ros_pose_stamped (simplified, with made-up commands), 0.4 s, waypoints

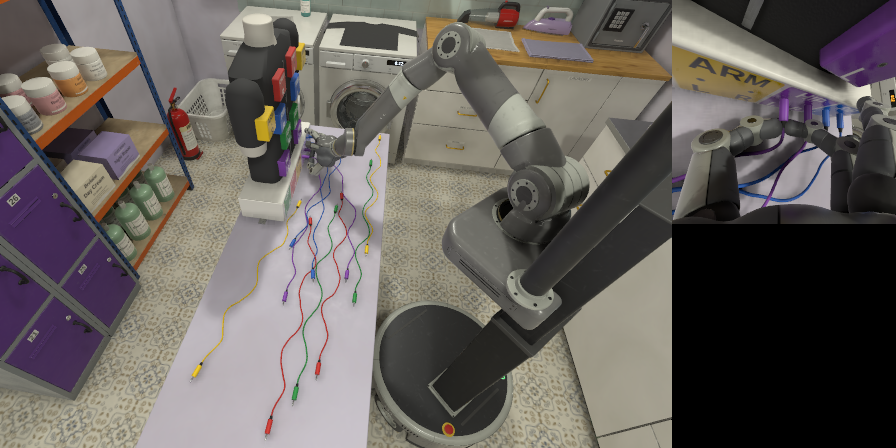R 798 139 41, 74 15 -66, 61 -58 55, 0, tips 0 -14 157, 30 102 173, 0 10 159, -30 102 173. Base. Camera -99 689 887, 51 -39 -76, -58 -81 3
pose: {position: {x: 0.7976, y: 0.1393, z: 0.0406}, orientation: {x: 0.797, y: 0.441, z: 0.394, w: 0.124}}
gripper: {position: 0.0000}
thumb: {thumb_x: 0.0000, thumb_y: -0.0136, thumb_z: 0.1569}
index: {index_x: 0.0303, index_y: 0.1018, index_z: 0.1729}
middle: {middle_x: 0.0000, middle_y: 0.0095, middle_z: 0.1592}
ring: {ring_x: -0.0303, ring_y: 0.1021, ring_z: 0.1728}
base: {forward: 0.0000, left: 0.0000, turn_left: 0.000}

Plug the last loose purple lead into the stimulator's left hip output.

pose: {position: {x: 0.7964, y: 0.1377, z: 0.0426}, orientation: {x: 0.797, y: 0.441, z: 0.394, w: 0.124}}
gripper: {position: 0.0166}
thumb: {thumb_x: 0.0000, thumb_y: -0.0208, thumb_z: 0.1581}
index: {index_x: 0.0303, index_y: 0.1240, index_z: 0.1575}
middle: {middle_x: 0.0000, middle_y: 0.0181, middle_z: 0.1602}
ring: {ring_x: -0.0303, ring_y: 0.1242, ring_z: 0.1569}
